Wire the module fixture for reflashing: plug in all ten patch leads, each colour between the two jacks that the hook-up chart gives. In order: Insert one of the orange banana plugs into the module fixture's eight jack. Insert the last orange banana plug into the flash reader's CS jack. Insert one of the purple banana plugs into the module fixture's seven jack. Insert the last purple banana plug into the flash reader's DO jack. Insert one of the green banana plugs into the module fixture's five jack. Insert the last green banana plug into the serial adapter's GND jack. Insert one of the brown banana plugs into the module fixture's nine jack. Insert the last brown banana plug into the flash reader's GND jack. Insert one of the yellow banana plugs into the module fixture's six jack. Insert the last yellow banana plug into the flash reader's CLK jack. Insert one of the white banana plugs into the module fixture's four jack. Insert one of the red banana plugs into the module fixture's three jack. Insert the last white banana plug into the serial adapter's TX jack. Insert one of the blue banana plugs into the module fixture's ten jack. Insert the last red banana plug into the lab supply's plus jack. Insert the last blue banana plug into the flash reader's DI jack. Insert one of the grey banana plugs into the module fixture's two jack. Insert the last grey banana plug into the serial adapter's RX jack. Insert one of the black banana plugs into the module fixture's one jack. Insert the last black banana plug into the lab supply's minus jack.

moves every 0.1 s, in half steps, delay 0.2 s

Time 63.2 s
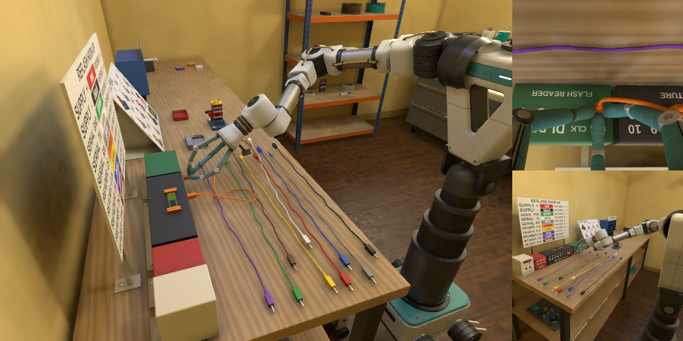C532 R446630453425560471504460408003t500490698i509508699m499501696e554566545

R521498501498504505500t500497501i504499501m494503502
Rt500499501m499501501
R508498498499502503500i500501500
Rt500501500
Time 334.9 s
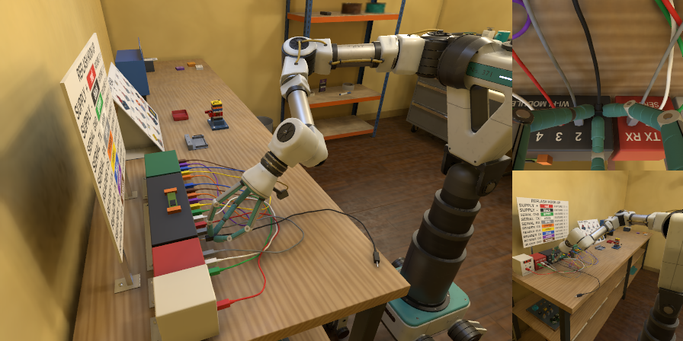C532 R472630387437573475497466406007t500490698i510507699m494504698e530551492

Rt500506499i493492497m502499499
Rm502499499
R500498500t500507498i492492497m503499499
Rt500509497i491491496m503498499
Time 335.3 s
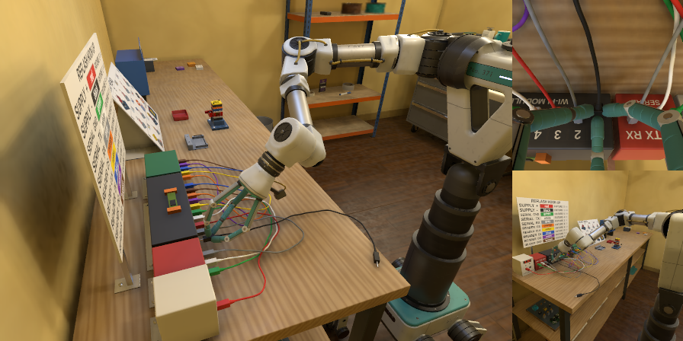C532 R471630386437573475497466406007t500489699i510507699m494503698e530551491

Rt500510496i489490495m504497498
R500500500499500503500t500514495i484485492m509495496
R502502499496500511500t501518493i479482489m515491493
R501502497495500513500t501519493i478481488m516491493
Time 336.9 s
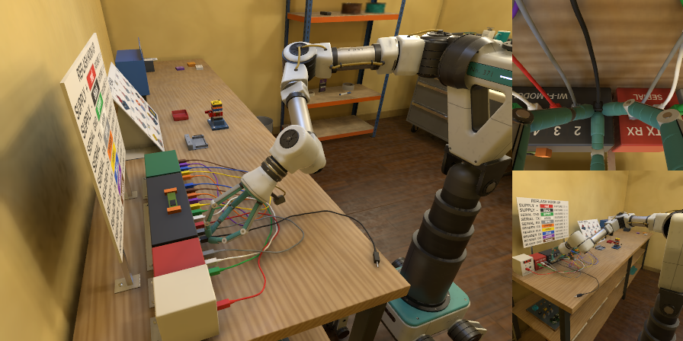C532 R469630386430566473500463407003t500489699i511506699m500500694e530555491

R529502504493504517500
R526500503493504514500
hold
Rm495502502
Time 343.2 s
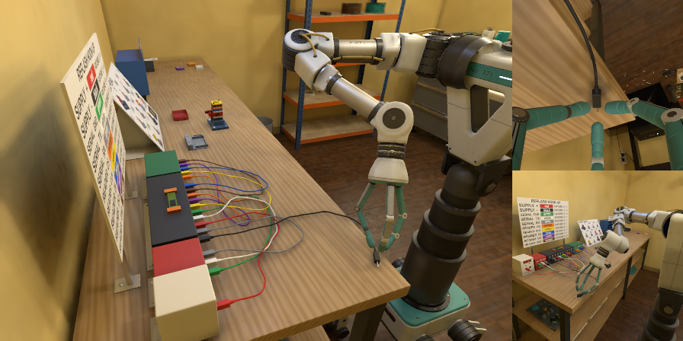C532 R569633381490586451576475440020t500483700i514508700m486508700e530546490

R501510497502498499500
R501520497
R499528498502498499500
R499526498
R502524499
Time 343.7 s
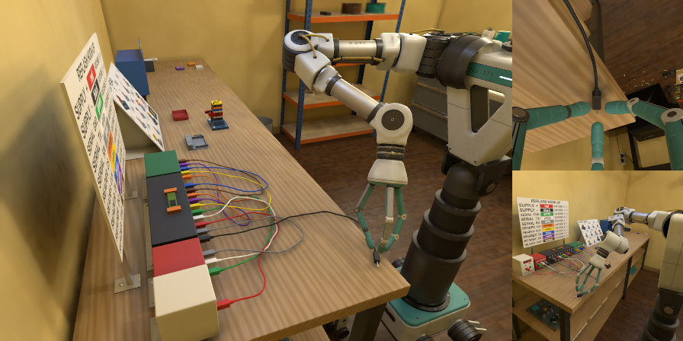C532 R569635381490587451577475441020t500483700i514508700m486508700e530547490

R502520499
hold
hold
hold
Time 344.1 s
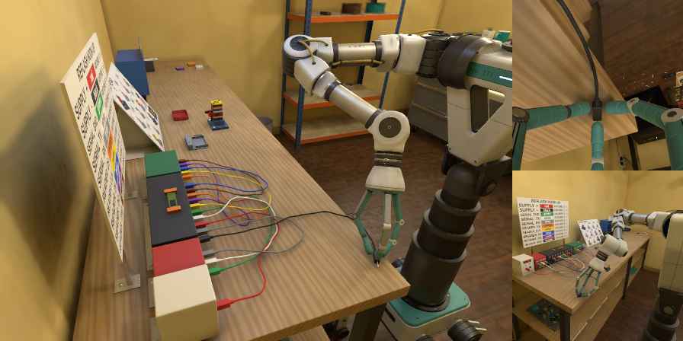C532 R569639381491587451577475441020t500483700i514508700m486508700e530550490

Rt500502500i498498500m503499500
Rt500504500i496497500m505497500
R504502498t500504500i496497500
Rt500504500i496498500m505497500
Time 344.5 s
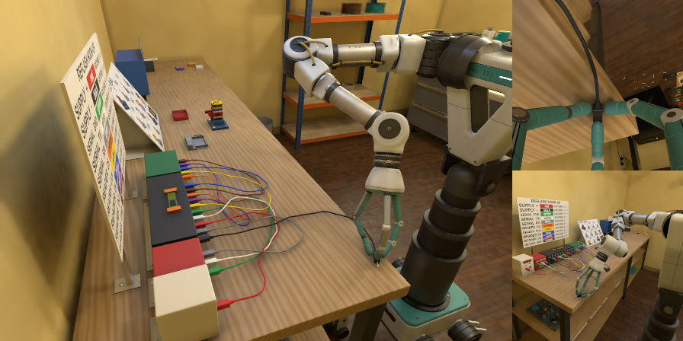C532 R568640381490587451577475441016t500485699i513508699m488507700e530551490

Rt500503499i496498498m505497498
Rt500507497i491495496m510495496
R502498499
R499482498t500506498
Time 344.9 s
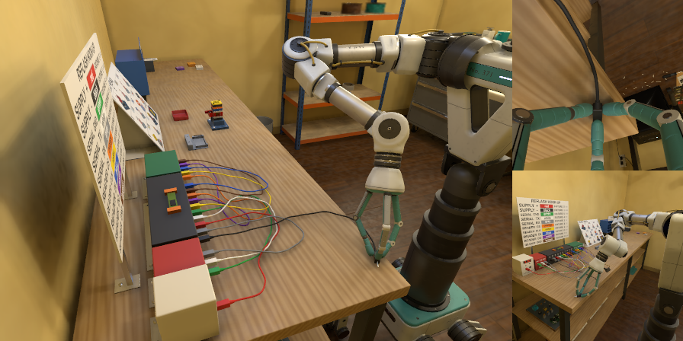C532 R569640381490587451577475441013t500487699i511506700m488507700e530551490

R494458496502502499500m508495497
R479430488500510500500t500506498i491492496m505497498
R460410481500520500500t500507498i491491496m505497498
R438408472500530500500i492490496e505424496
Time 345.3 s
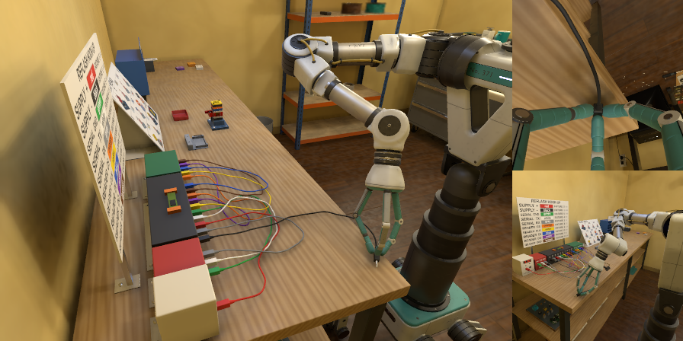C532 R568636381490587451576475441006t500489699i509507699m495503697e530549491

R420418463500540500500t500504499i497492498m499500501e504432489
R407432458498544501500e505448478
R398446453496546502500m498501501e503468474
R393462451495546504500t500505498e501484473
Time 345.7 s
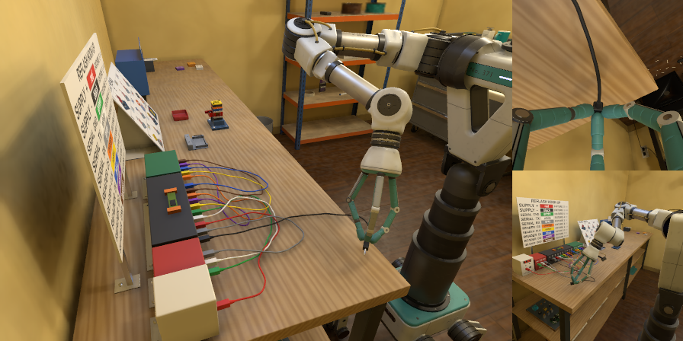C532 R557623377483587453565475429004t500488699i508507699m497501696e530538490

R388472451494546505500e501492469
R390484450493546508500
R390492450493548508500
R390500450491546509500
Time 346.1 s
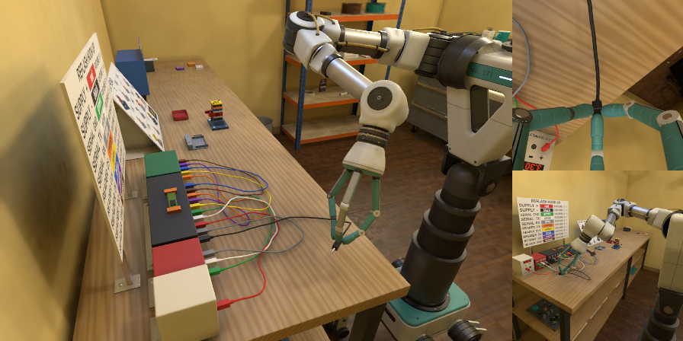C532 R538617369470585457545473415005t500488699i509506699m496502697e530533484

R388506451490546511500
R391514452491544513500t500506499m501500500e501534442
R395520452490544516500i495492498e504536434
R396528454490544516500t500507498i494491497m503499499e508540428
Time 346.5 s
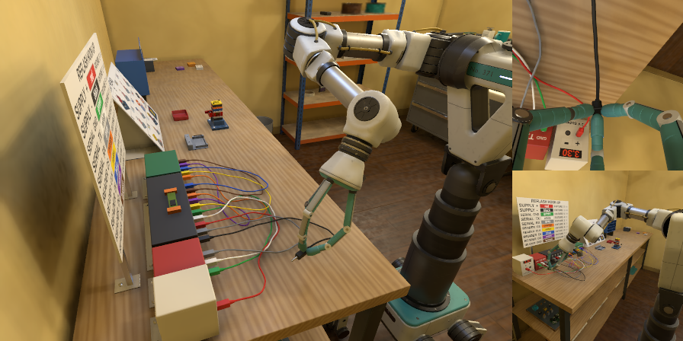C532 R519617362456582463524471407005t500488699i509506699m496502697e530536476

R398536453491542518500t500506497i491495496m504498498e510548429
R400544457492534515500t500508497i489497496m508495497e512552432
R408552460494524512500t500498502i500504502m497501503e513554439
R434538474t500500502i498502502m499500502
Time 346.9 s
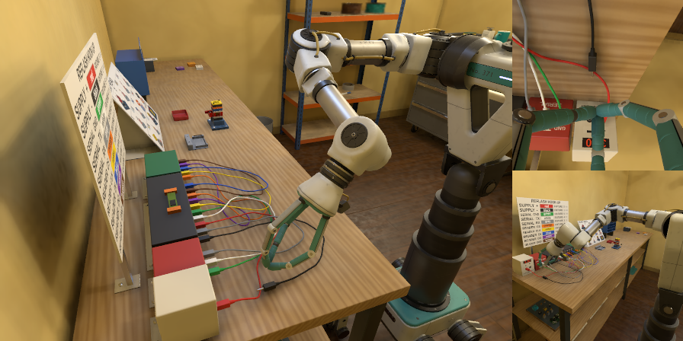C532 R501621355442576472503468405000t500493697i506501697m497502697e531542465

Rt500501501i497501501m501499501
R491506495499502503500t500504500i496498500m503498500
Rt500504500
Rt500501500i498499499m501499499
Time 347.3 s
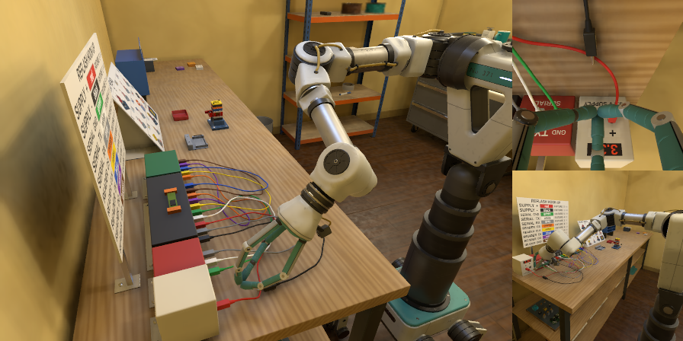C532 R490627351437573475497466406000t500493699i506503700m495503700e533548457

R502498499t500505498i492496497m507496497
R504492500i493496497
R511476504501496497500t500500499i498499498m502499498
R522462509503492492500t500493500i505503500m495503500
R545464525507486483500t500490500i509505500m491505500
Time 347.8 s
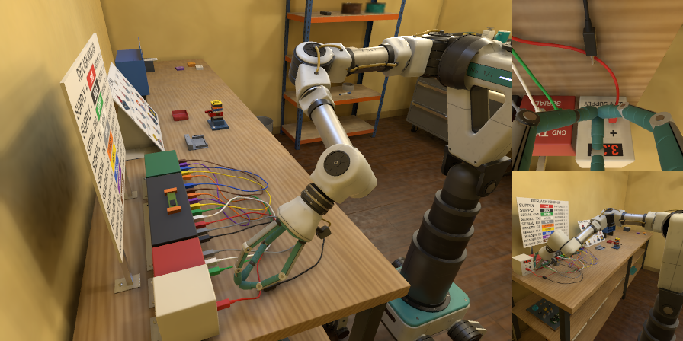C532 R490627351436573476497466406000t500494699i505503700m495503700e533549457

R566482535511480477500i508505500
R573514541516474473500e491478546
R566542535516474473500e493494537
R546554522512482479500e496510520
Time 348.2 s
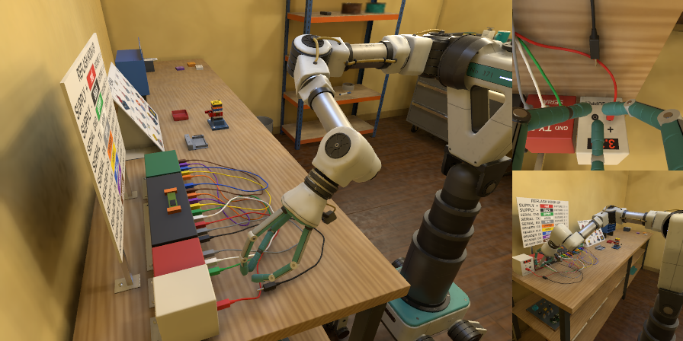C532 R496623354443578474501469405017t500484699i513507700m488507699e532544462

R528550511507490488500e498520505
R513534505e499516503
R505516502
hold
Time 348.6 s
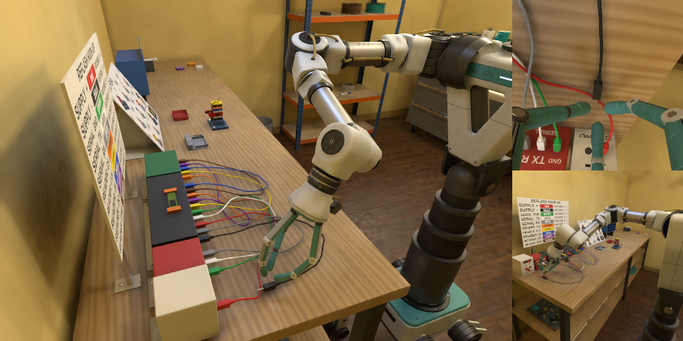C532 R505631359456586474508474404019t500484699i514508699m486508700e531545466

hold
R503502496500508500500
R503508496500514500500
R505512496500516500500
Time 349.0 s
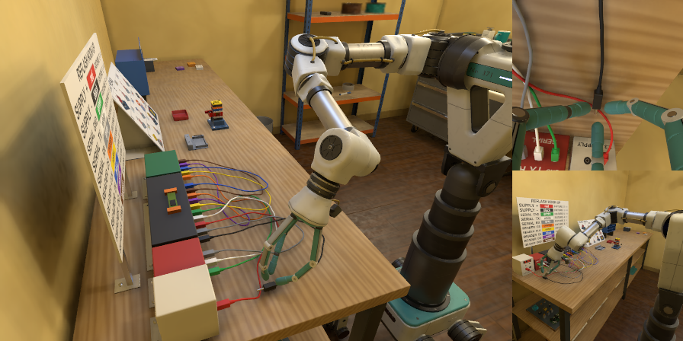C532 R506633359457587474508475404019t500484699i514508699m486508700e531545466

R503514496500514500500
R503514496500510500500
R502516499
R502518499
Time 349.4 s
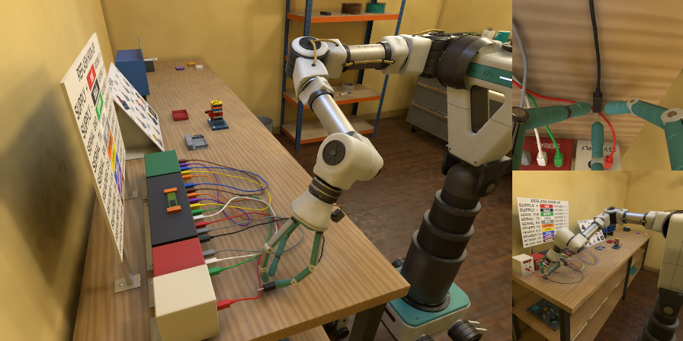C532 R506635359456587477501475403019t500484699i514508699m486508700e531547464

R502518499
R502514499
R504510498
hold
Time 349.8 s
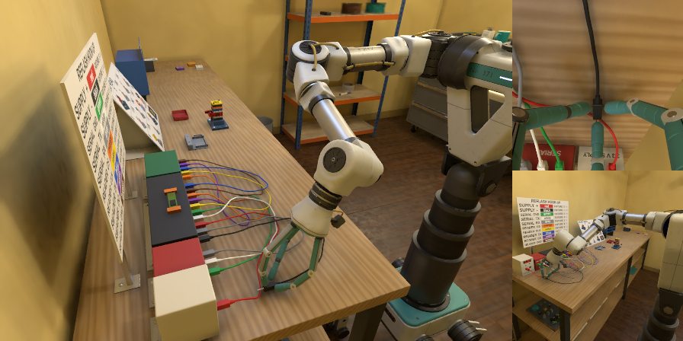C532 R505638359455587478499475403019t500484699i514508699m486508700e532549463

hold
R502500499
hold
hold
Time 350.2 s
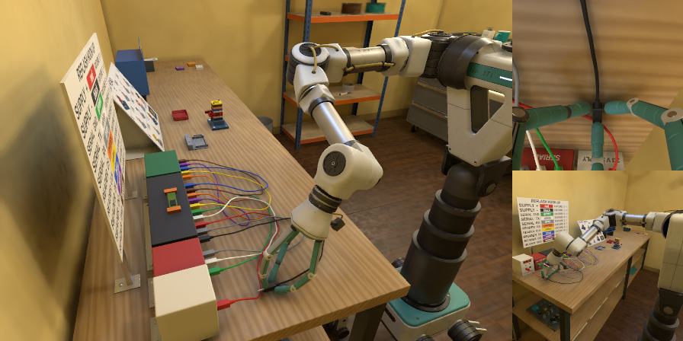C532 R506639359455587478499475403019t500484699i514508699m486508700e532550462

hold
hold
R502500499t500502500i498499500m503499500
R502502499t500504500i496498500m504498500
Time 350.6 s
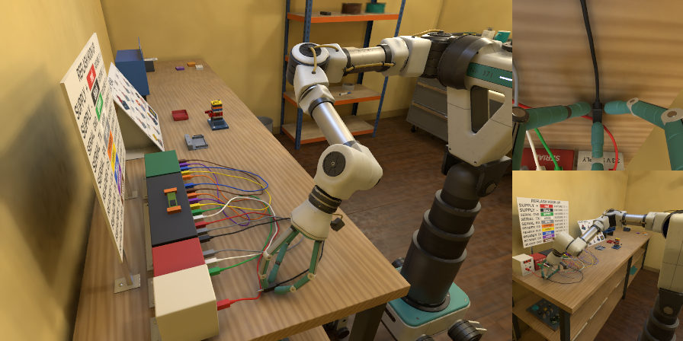C532 R506639359455587478499475403019t500484699i514508699m486508700e532550462

Rt500504500m504497500
Rt500504500i496498500m505497500
Rt500502499i497498499m504497498
Rt500506497i491495496m511494495
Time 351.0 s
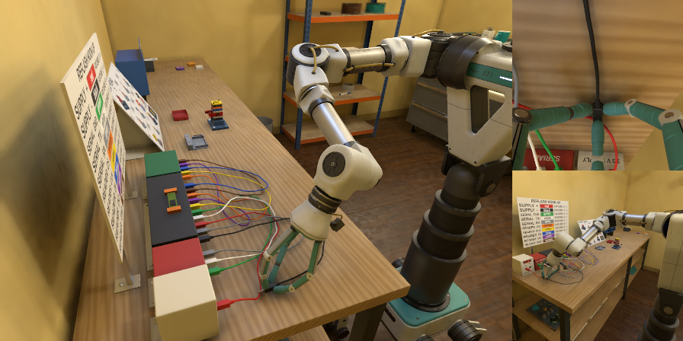C532 R505640359455587478499475403014t500487699i512507700m488507700e532551462

Rt500511496i486492494m516491493
Rt500511496i486491494m518490493
hold
hold
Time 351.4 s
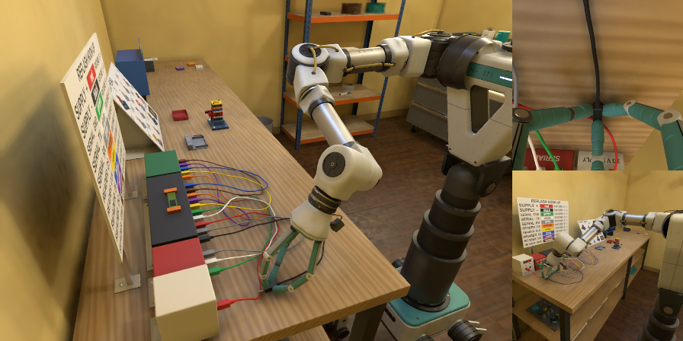C532 R505640359455587478499475403011t500489698i510506699m489507700e532551462

hold
R504496500
R507478501499500503500
R505456497496502506500
R485434487493506514500i486489494m508495497e500470500
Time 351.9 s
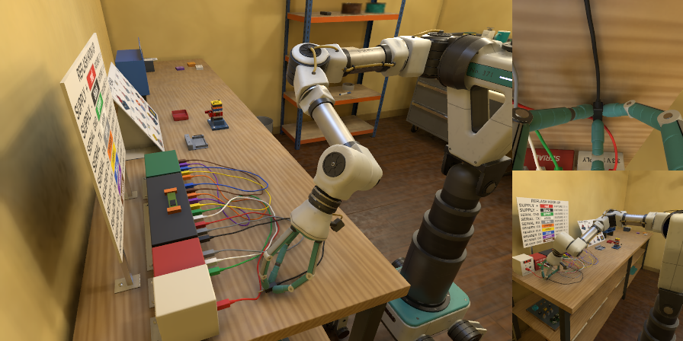C532 R505640359455586478499475403011t500489698i510506699m489507700e532551462

R460422472491510522500t500508498i491492496m503498499e504470485
R430440460490512529500t500506499i493493497m501500500e508488470
R413472453488514530500e511514457
R418504459491510524500t500504499i495493498m499500501e511528462
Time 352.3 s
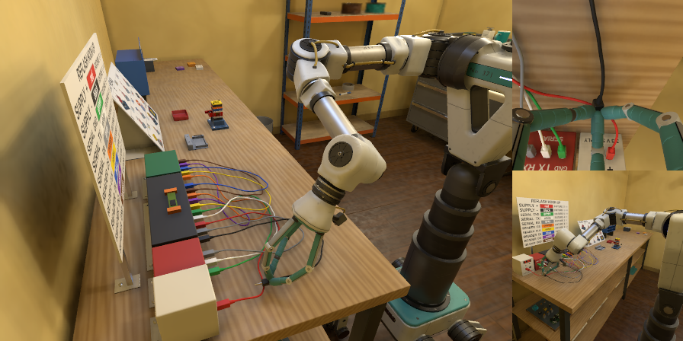C532 R503631357449583477498472404000t500491698i506507698m500500695e532547462

R434518469493506514500t500506499i493492497m501499500e508532474
R463518482497502508500t500507498i491492496m503498499e505524487
Rt500503499i496495498m498501501e503514492
Ri496494497m498501501
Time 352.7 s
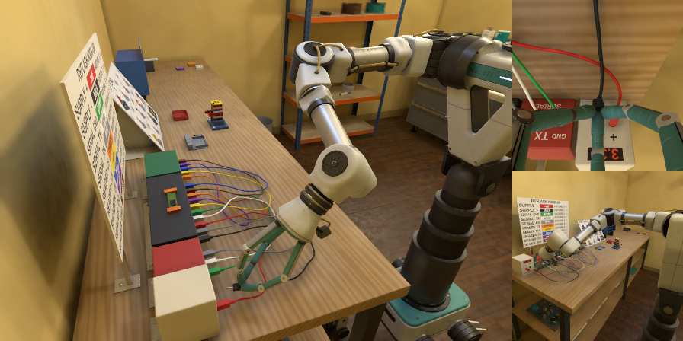C532 R489629351437574477496467406000t500491698i507507699m500500696e533549456

Rt500504499i494493497m500500501
R502498499i494494497
R502498499498500501500
hold
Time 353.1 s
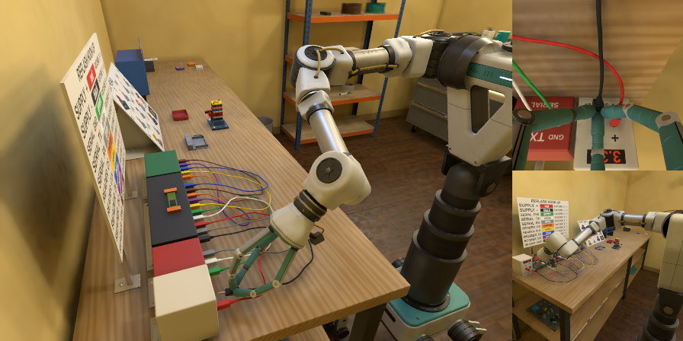C532 R487630350436573476497466406001t500491699i507507699m499501697e534551455

hold
hold
R523494507
R544494514502502499500
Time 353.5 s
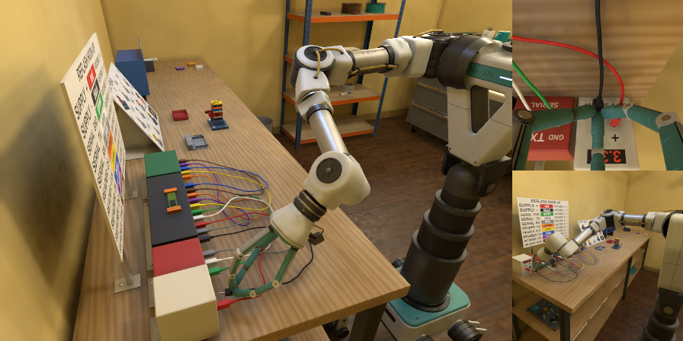C532 R487630350436573476497466406001t500491699i507507699m499501697e534551455

R568508521501504497500
R577526523503504496500e499512503
R562546519503504496500e502522499
R539548512e504526494
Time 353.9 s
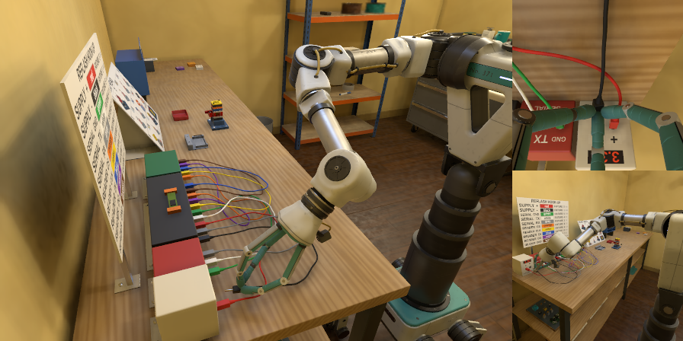C532 R492630352436573476496466406001t500491699i507507699m499501697e533551457

R518536505e504522494
hold
hold
R504500498
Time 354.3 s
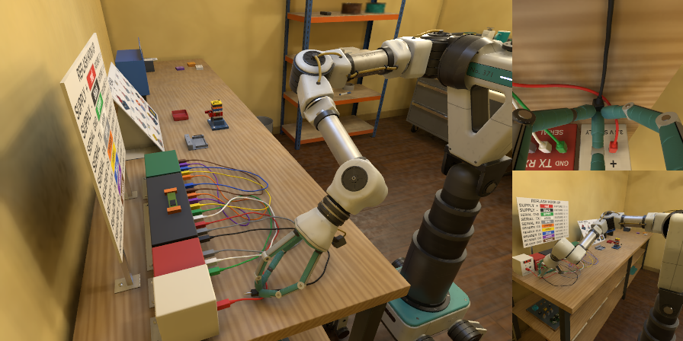C532 R499637354437574478494467406001t500491699i507507699m499501697e534554456

hold
hold
hold
hold
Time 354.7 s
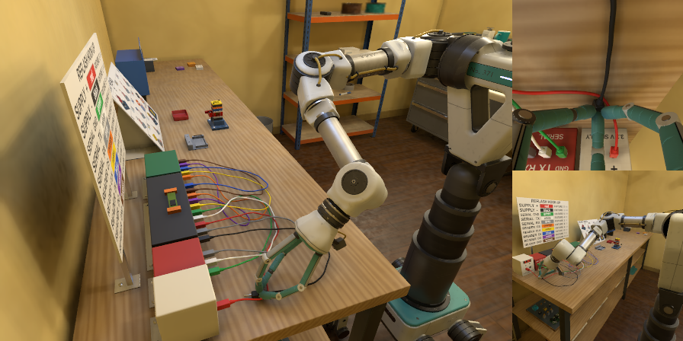C532 R500638354437574478494467406001t500491699i507507699m499501697e534555456

Ri495496498
Rt500501500i498499500
Rt500499500i501500500m499500500
Rt500498500i501500500m499501500
Rt500498500i502501500m498501500
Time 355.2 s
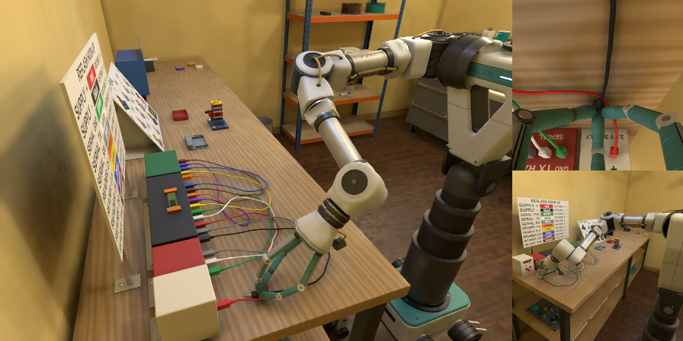C532 R500638354437574478494467406001t500491699i507508699m499501697e534555456

Rt500498500i503501500m497502500
Rt500494500i506502500m493504501
Rt500491500i512504500m487507501
Ri512503500m488506501
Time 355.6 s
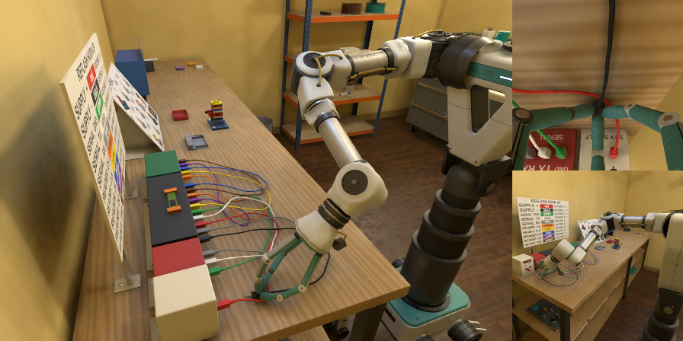C532 R500638354437574478494467406007t500488699i509509699m496503697e534555456

Ri510501500m492504501
Rm497502501
hold
Ri503499501
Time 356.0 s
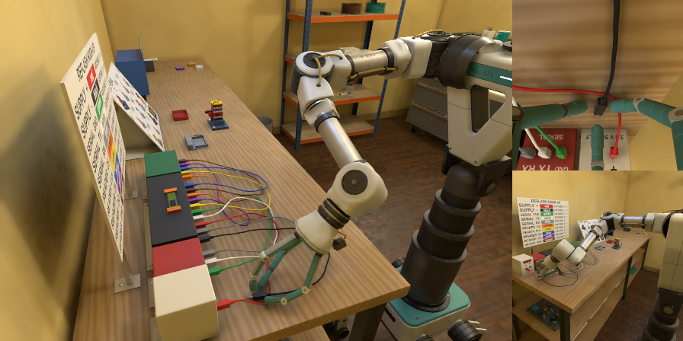C532 R500638354437574478494467406029t500479699i520512699m483510699e534555456

R504492498i502498501
R504486498
R502478499i501498500
R502472499i500499500
R502472499i497500500
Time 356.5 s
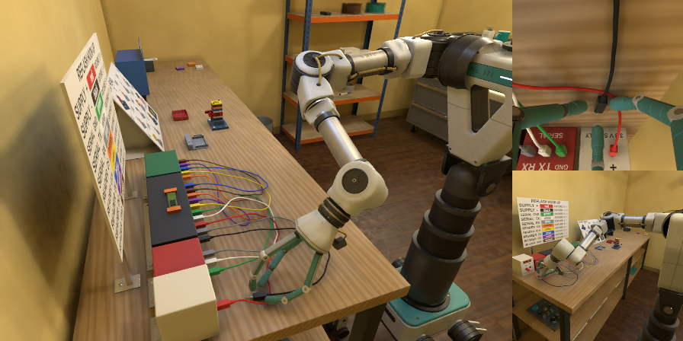C532 R500637354437574478494467406030t500479699i522510700m482510699e534554456

R503472501
R502476499i497500500
R502480499
hold
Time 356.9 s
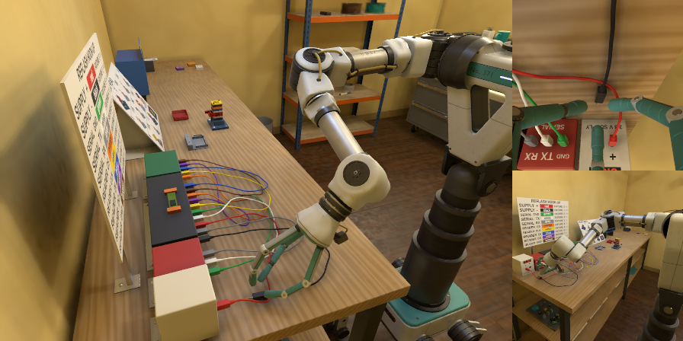C532 R500633354437574478494467406029t500479699i519510700m482510699e533552457

hold
hold
hold
R500496496505500487500t500504500i496498500m503498500
R499494494508500474500
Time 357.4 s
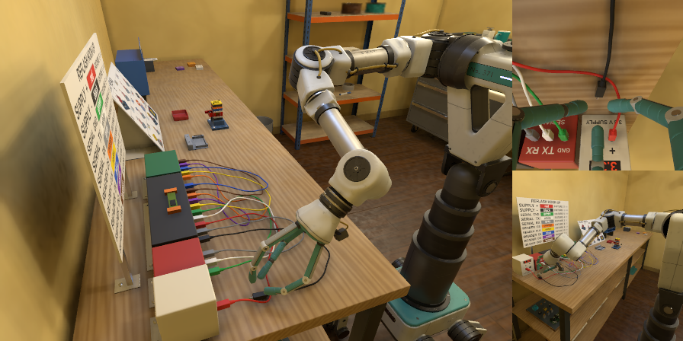C532 R500631354437574478494467406028t500479699i518510699m482510699e533551457

R498498490511500464500t500499500i499500500m501500500e503478488
R498504492511500464500t500503499i494497498m506497498
R499506494509500473500t500502500i499500500m501499500
Rt500503500i496498499m503498499
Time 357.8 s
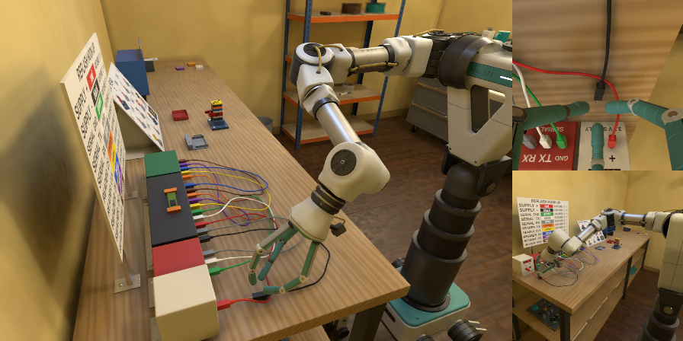C532 R500632354447583482489472405023t500481699i515509699m485509699e533549456

Rt500506499i492495498m507496498
Rt500499501i502501501m498501501
Rm496502502
hold
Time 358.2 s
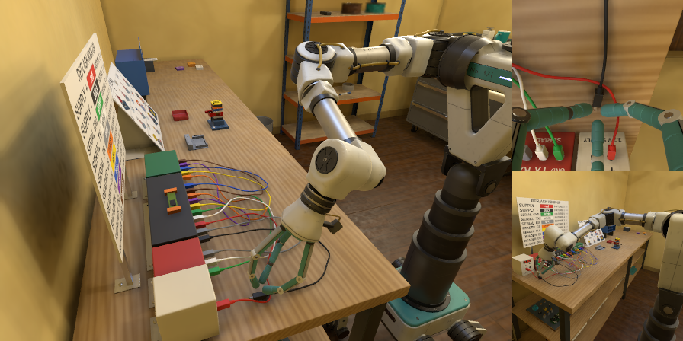C532 R500633353455588484487476404008t500488698i508504698m491505697e534548455

R504502498498506501500
R505508497499518503500
R506514495498524505500
R506516495500524504500
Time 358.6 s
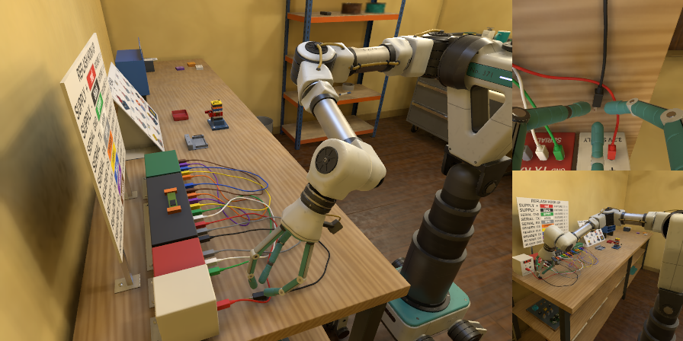C532 R500633353455588484486476404019t500484700i514508700m486508700e534548454

R505516496500518504500
R504516498
R504518498
R502518499
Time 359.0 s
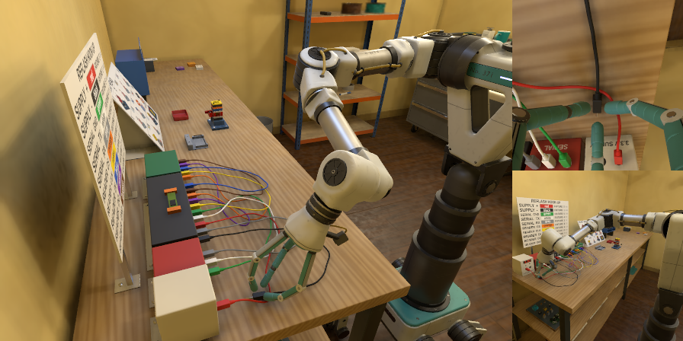C532 R500636353451587490475475407019t500484700i514508700m486508700e535551450

R502516499
R502512499
R504508500
hold
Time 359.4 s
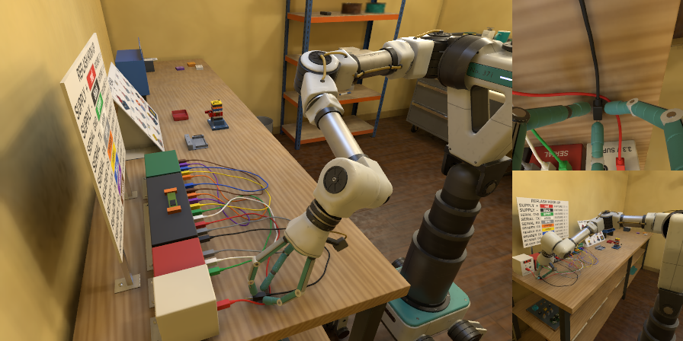C532 R500639353451586490474475407019t500484700i514508700m486508700e536553449

hold
R502502499i502499500
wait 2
Rt500503500i499497500m503499500
Rt500505500i497497500m505497500
Rt500505500
